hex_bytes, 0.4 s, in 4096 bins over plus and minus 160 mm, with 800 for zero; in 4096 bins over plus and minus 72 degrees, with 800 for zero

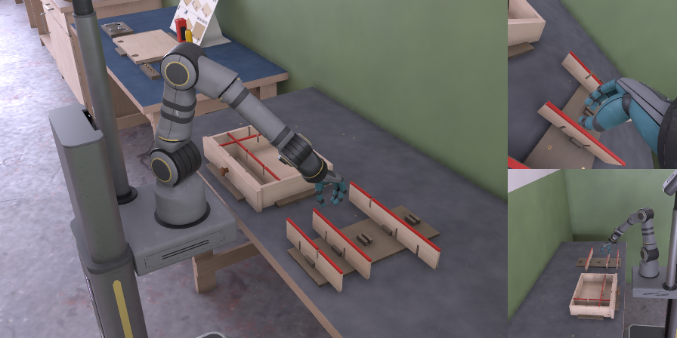R 163 801 1120, 0 100 -1, 90 0 44, 21, tips 13 23 104, 20 56 106, 6 56 105. Base. Camera 1778, -2 53 85, 100 4 0

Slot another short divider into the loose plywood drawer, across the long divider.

5E551A8D88048047D4BCE800800800800800800800800800800800800
